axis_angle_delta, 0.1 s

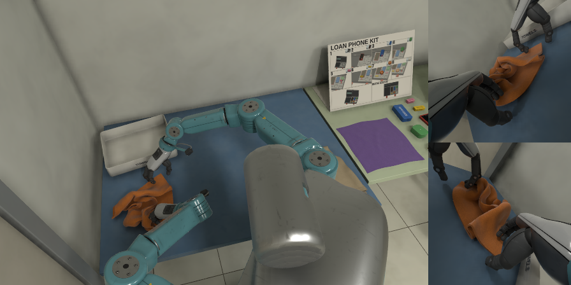R 645 -178 823, 2 3 -100, 48 88 3, 51, tips 15 14 125, 21 80 125, 4 80 126. L 514 -25 826, 17 4 -99, -96 -21 -17, 39, tips 15 -20 124, 21 -74 125, 4 -74 125. Base. Camera 97 309 1781, 34 -57 -75, -89 -46 -6

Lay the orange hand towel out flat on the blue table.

right position: 0.0 0.0 -0.8; gripper: 5.1; thumb: 0.0 0.0 0.0; index: 0.0 0.0 0.0; middle: 0.0 0.0 0.0
left position: 0.2 0.0 -0.7; rotation: -0.72 -0.67 -0.20 0.1; gripper: 4.0; thumb: 0.0 0.0 0.0; index: 0.0 0.0 0.0; middle: 0.0 0.0 0.0
base: 0.0 0.0 0.0
